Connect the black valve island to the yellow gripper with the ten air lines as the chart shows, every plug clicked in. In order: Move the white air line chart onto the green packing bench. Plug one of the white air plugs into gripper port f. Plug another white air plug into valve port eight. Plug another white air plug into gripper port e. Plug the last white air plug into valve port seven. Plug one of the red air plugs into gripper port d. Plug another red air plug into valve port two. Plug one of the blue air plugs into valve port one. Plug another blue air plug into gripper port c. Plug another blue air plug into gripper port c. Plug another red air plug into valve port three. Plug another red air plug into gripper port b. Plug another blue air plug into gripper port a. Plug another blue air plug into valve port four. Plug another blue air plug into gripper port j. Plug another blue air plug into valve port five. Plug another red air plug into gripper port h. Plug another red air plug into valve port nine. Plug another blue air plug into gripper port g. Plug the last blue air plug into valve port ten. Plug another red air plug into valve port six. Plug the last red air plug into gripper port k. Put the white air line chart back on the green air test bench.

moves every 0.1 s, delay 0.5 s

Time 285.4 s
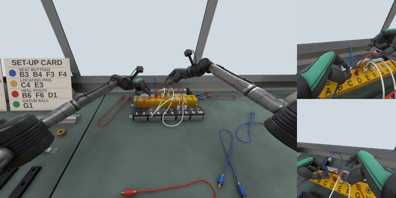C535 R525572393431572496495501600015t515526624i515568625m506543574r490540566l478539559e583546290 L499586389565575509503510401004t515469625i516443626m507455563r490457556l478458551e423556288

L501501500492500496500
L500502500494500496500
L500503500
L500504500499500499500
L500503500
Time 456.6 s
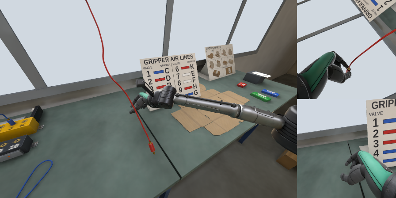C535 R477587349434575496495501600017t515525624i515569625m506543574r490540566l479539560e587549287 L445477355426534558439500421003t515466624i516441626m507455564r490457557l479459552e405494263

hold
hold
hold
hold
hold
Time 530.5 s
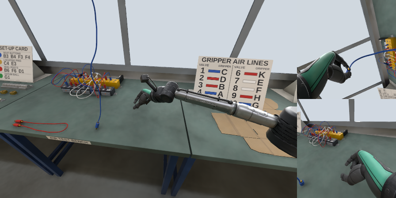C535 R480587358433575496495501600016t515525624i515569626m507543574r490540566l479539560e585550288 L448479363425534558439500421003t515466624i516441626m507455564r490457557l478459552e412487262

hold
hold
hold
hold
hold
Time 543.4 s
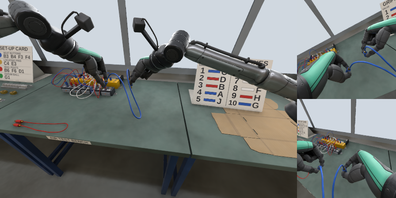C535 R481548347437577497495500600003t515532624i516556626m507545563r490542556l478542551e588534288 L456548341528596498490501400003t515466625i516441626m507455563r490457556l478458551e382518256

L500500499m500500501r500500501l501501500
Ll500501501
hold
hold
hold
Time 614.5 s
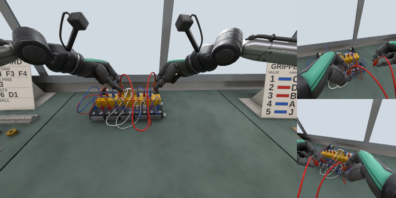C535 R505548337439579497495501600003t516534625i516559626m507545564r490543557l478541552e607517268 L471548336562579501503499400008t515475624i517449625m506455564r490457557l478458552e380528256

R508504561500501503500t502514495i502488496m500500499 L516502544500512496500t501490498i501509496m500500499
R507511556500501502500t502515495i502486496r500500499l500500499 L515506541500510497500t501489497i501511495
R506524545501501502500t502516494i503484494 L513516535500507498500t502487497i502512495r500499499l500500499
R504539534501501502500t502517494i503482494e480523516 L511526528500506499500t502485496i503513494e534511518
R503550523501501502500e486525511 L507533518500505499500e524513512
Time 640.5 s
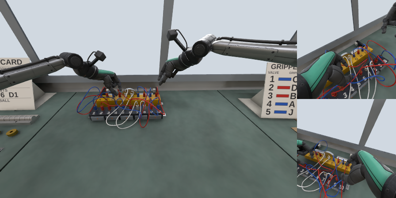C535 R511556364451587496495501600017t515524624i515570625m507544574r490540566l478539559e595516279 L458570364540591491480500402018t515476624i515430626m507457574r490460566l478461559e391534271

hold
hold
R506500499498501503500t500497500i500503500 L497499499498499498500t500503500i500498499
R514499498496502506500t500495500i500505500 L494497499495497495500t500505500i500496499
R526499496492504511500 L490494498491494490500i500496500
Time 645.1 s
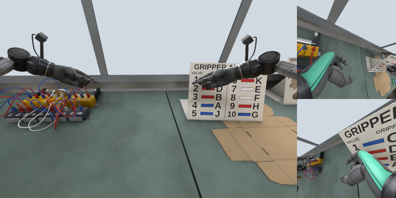C535 R551554356407532481500550586025t515519624i515575625m507544574r490540566l478539559e612533261 L434554359592532480499450414024t515481624i515426626m507456574r490460566l478461559e380539263

B500437500
B500439500
B500442500
B500445500
B500448500
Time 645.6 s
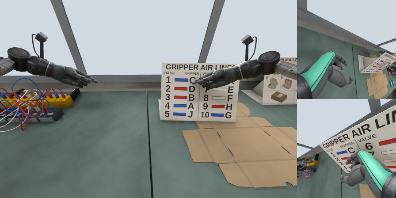C535 R551554356407532481500550586025t515519624i515575625m507544574r490540566l478539559e615533261 L434554359592533480499450414024t515481624i515426626m507456574r490460566l478461559e383539263

B500452500
B500456500
B500460500
B500464500
B500468500
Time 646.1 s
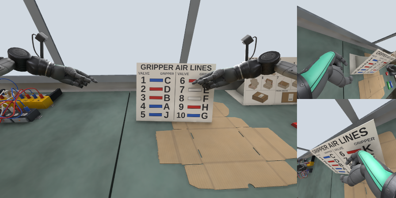C535 R551554356407532481500550586025t515519624i515575625m507544574r490540566l478539559e615533261 L434554359592533480499450414024t515481624i515426626m507456574r490460566l478461559e383538263

B500473500
B500478500
B500483500
B500488500
B500493500
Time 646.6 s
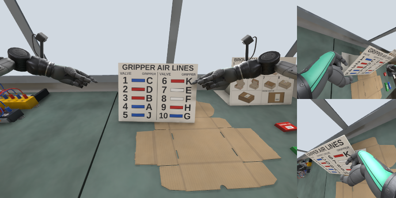C535 R551554356407532481500550586025t515519624i515575625m507544574r490540566l478539559e615533261 L434554359592533480499450414024t515481624i515426626m507456574r490460566l478461559e383538263

hold
hold
R501505504 L497506504
R505512508 L496512509
R505521514 L498520515
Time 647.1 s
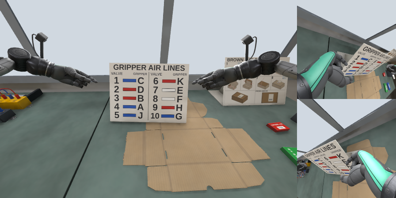C535 R551554356407532481500550586025t515519624i515575625m507544574r490540566l478539559e615533261 L434554359592533480499450414024t515481624i515426626m507456574r490460566l478461559e383538263

R503525517500501500500 L500525519
R498522515 L503522517
R496514510 L505514511500500500500
R497506504 L503506504
R499502500 L501501501
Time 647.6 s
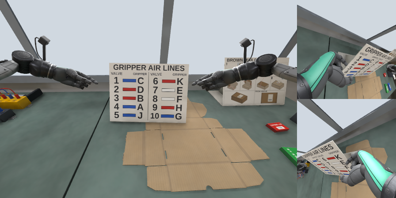C535 R552558360407532481500550586025t515519624i515575625m507544574r490540566l478539559e614535264 L433559363592533480499450414024t515481624i515426626m507456574r490460566l478461559e386540266

hold
hold
R496504506t500504500i500497500 L512503504500501500500t500497500i500503500
R491509511t500506500i500495500 L525507509t500495500i500506500
R487509510t500506500i500495500 L532508510
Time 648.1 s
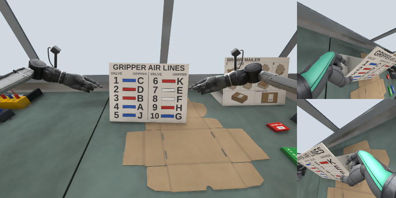C535 R552565364407531482500550586025t515519624i515575625m507544574r490540566l478539559e611537267 L434566368592532479498450414024t515481624i515426626m507456574r490460566l478461559e391543271

R485506506499501500500t500501500 L532507507t500496500i500504500e508501507
R486502502t501504499i501495499m500500499 L526504503t500496500i500505499e505499504
R488500499t500501500i500498500m499500500 L517501500t501488497i502513496m500500498r500500497l500500498
R493500499t500504499i500496499 L508500499t500499500i500502500m499500500r500501500l501500500
Rt501508498i501492498m500500498r500500498l501500498 Li499496501
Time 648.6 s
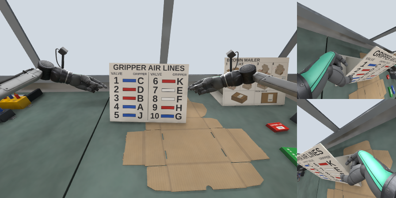C535 R549568367407532482500550586019t515523624i515571625m507544574r490540566l478539559e609538270 L441568370592533478498450414019t515477624i515430626m507456574r490460566l478461559e394544274

Rt500501500i500499500m500500501r500501500l501500500 Lr500500501l500500501
Rt500504499i500496499m500500499r500501499l500500499 L500500500m500500501
Rt499497501i499503501m500500502r500500501l500500501 Lt500498500i500502500
R501499499501500500500t499501501i499499501m500500501 Lt500495500i500504500
Li500505500
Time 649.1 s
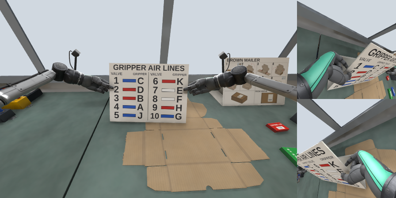C535 R543569368407531482501551586010t515529623i516565624m506544573r490540566l479539559e607538272 L451570372592533479498450414010t515471624i516436625m506456574r490460566l479461559e396544276

Rt500503501i500497501 Lt500496500i500505500
Rt500504500i500495500 Lt500497500i500505500
Rt500505500i501494500 Lt500497500i501505500
Rt500505500i501494500 Lt500496500i501505500
Rt500504500i501494500 Lt500496500i501505500
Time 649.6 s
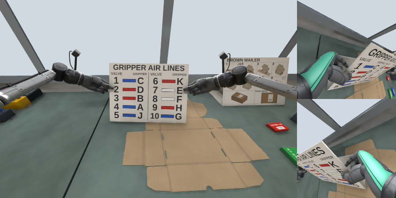C535 R543569368407532483501551586008t515530624i515564625m506543574r490540566l479539559e608538272 L451570372592533479498450414008t515469624i515437625m506456574r490460566l478461559e396544276

Rt500499500i501494500 Lt500501500i500505500
Rt500502499 Li500505500
Rt501509497i501492496m500500499r500500499 Lt500496499i500503499
Rt502521493i503482492m500500497r500500497l500500498 Lt501484496i502512495m500500497r500500498l501500498
Rt503530487i505474485 Lt503473490i505522488r500500497
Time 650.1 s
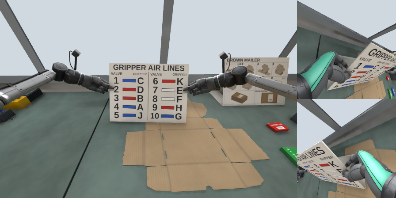C535 R543569368407532483501550586000t515536625i516556626m506544574r490540566l479539559e608538272 L451570372592532479498450414000t515465624i516444626m506456574r490460566l478461559e396544276

Rt504530486i506473485m500500497r500500497l501500497 Lt504468485i506525484m500500497l501500497
Ri506472484m500500497r500500497 Lt503469486m500500497r500500497
R500499500t503529486m500500497l501501498 Lt503470486i506527484m500500497r500500497l501500498
R501495500m500500497r500500497l500500498 L499495501m500500497l500500498
R501490500m500500497l500500498 L500490500m500500497r500500497l500500498
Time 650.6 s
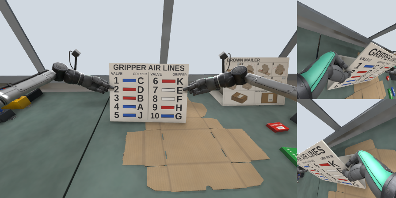C535 R543569368407532483501550586000t515539624i517551625m506544572r490540564l479539558e608538272 L451570372592533479498450414000t515464624i517451625m506456572r490460564l479461558e396544276

R501481499m500500497r500500497l500500498e501490498 L500481499
R500475496 L499475496t504472487i506529484m500500497r500499497l500499498
R499471491m500500497r499501498l500501498 L498471491
R499471486 L498471486m500500497l500499498
R499470481 L498470481
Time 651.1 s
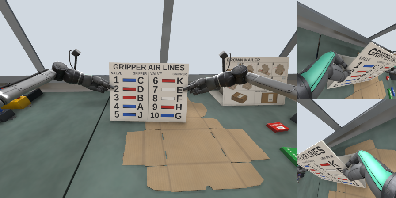C535 R543567368407532483501551586000t515540624i517551625m506544567r491540560l479540554e608537271 L451568372592532479498449414000t515461624i517449625m506456568r490460560l479461554e396543276

R499471477m500501499r500501499l500501499 L498471477i506529483m500499498r499499499l500499499e483488484
R498474474 L497474474e482489481
R498478471 L497478471e481492478
R498483468r500502499 L497482468r500498499
R498486466 L497485466
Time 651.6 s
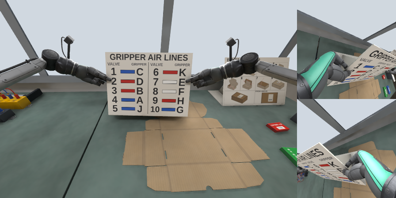C535 R543555364407532483502551586000t515540624i517551625m506544564r490541557l479541552e610533269 L451556367592533479498450414000t515461624i517449625m506456564r490459557l479460552e393539273

R498485466 L497486466
R498487468 L497487467
R499490474 L497489474
R499493482 L498493482
R500496492 L499497491
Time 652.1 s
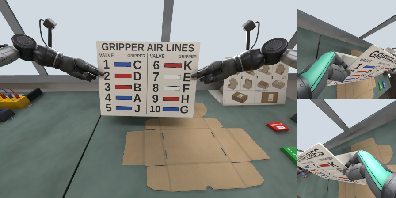C535 R542543347407532483502550586000t514540624i517551625m506545563r490543556l478542551e618530255 L450543351592532479498450414000t515461624i517450625m506455563r490457556l478459551e381534259

hold
hold
hold
B499503500
B497508500
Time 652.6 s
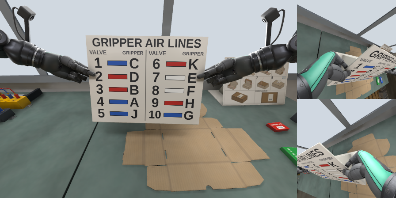C535 R541538335407532483502550586000t514540624i517551625m506545563r490543556l478542551e622532247 L449539339592532479498450414000t515461624i517450625m506455563r490457556l478459551e376534251

B495514500
B493520500
R498498498 B491526499
B490531499
B488536500
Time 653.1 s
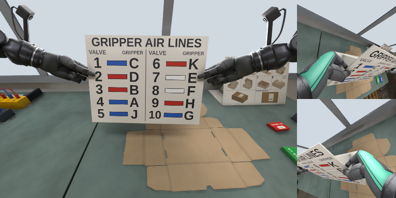C536 R541538335407532483501551586000t514540624i517551625m506545563r490543556l478542551e621532247 L449539339592532479498449414000t515461624i517450625m506455563r490457556l478459551e375534250

B486541500
B485545499
B484548499
B483551499
B482553499
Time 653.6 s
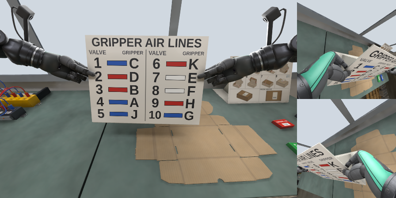C535 R541538335407532483501551586000t514540624i517551625m506545563r490543556l478542551e621532247 L449539339592532479498449414000t515461624i517450625m506455563r490457556l478459551e375534250

B482554500
B481555500
B481556499
Lt505471487 B481556499
B482554499
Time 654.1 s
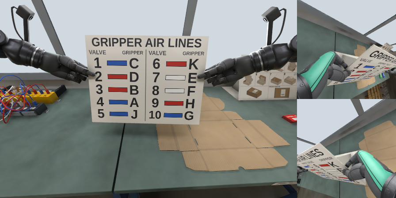C535 R541538335407532483501551586000t514540624i517551625m506545563r490543556l478542551e622532247 L449539339592532479498449414000t515461624i517450625m506455563r490457556l478459551e376534250

B483552499
B483550500
B484547500
Rt505529486i506473485 B486543499
B487539499
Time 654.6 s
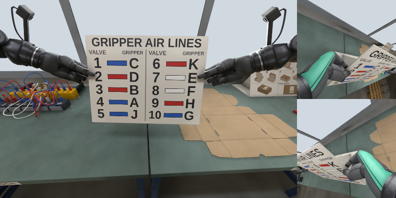C535 R541538335407532483502551586000t514540624i517551625m506545563r490543556l478542551e625532248 L449539339592532479498449414000t515461624i517450625m506455563r490457556l478459551e379534251

B488534500
B490529500
B492524500
B494518500
B496512500
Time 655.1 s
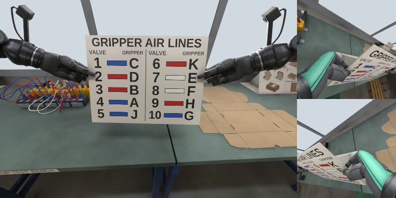C535 R541538335407532483502551586000t515540624i517551625m506545563r490543556l478542551e622532247 L449539339592532479498450414000t515461624i517449625m506455563r490457556l478459551e376534250

hold
B500503500
B500506500
B500512499
B500518500
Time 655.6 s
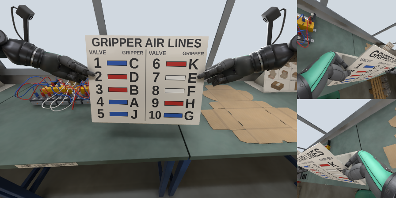C535 R541538335407532483502551586000t515540624i517551625m506545563r490543556l478542551e622532247 L449539339592532479498450414000t515461624i517449625m506455563r490457556l478459551e376534250

B500525501
B499530500
B499535500
B500540500
B500545500
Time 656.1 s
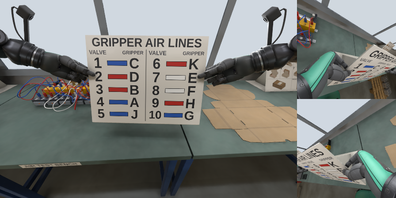C535 R541538335407532483501551586000t515540624i517551625m506545563r490543556l478542551e622532247 L449538339592532479498449414000t515461624i517449625m506455563r490457556l478459551e376534250

B499550500
B499554501
B499557501
B499560500
Lt506471486 B500562500
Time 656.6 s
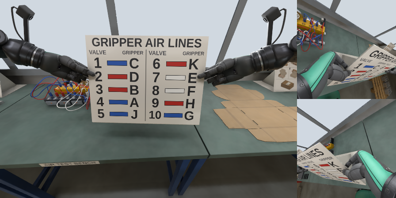C535 R541538335407532483501551586000t515540624i517551625m506545563r490543556l478542551e621532247 L449538339592532479498449414000t515461624i517449625m506455563r490457556l478459551e375534250

B500564501
B499566501
B499568500
B499568500
B499567500
